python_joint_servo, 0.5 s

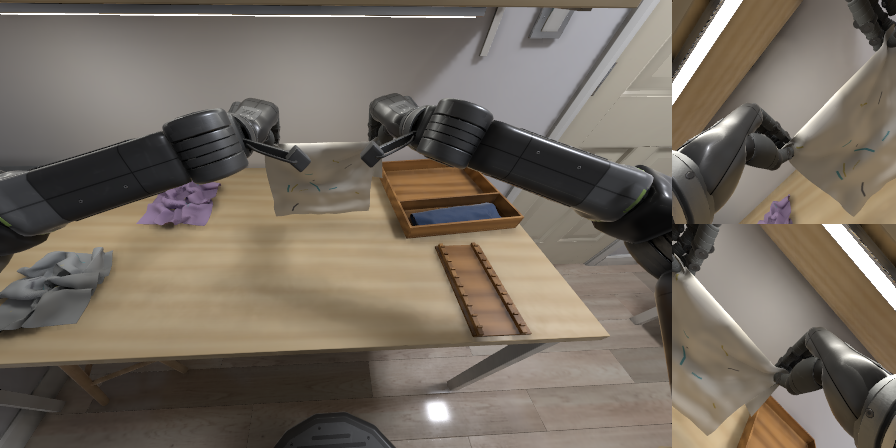R joints 102 43 -79 108 33 -58 55, 645 -115 261, 60 4 -80, 75 32 58, 0, tips 14 34 125, 21 48 125, 4 48 126, -12 47 121, -28 49 109. L joints 103 38 -80 111 28 -73 63, 630 101 260, 60 5 -80, -79 22 -58, 0, tips 14 -36 125, 21 -51 126, 3 -50 126, -12 -47 122, -28 -49 110. Torso joints 175. Base. Head -3 36. Camera 169 -5 496, 69 -4 -72, -5 -100 1
right.servo_j([1.781, 0.755, -1.377, 1.891, 0.576, -1.019, 0.961])
right.gripper.move(0.000)
right.move_thumb(0.014, 0.034, 0.125)
right.move_index(0.021, 0.048, 0.125)
right.move_middle(0.004, 0.048, 0.126)
right.move_ring(-0.012, 0.047, 0.121)
right.move_little(-0.028, 0.049, 0.109)
left.servo_j([1.804, 0.666, -1.398, 1.943, 0.491, -1.267, 1.101])
left.gripper.move(0.000)
left.move_thumb(0.014, -0.036, 0.125)
left.move_index(0.021, -0.051, 0.126)
left.move_middle(0.003, -0.050, 0.126)
left.move_ring(-0.012, -0.047, 0.122)
left.move_little(-0.028, -0.049, 0.110)
torso.move(0.175)
base.move(0.000, 0.000, 0.000)
head.move(-0.053, 0.629)

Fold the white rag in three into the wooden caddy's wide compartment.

right.servo_j([1.785, 0.750, -1.353, 1.842, 0.533, -0.950, 0.934])
right.move_thumb(0.016, 0.048, 0.121)
right.move_index(0.020, 0.041, 0.122)
right.move_middle(0.004, 0.045, 0.124)
right.move_ring(-0.012, 0.048, 0.121)
left.servo_j([1.815, 0.642, -1.384, 1.901, 0.422, -1.245, 1.093])
left.move_thumb(0.016, -0.048, 0.121)
left.move_index(0.020, -0.044, 0.123)
left.move_middle(0.004, -0.047, 0.124)
left.move_ring(-0.012, -0.048, 0.122)
head.move(-0.053, 0.631)
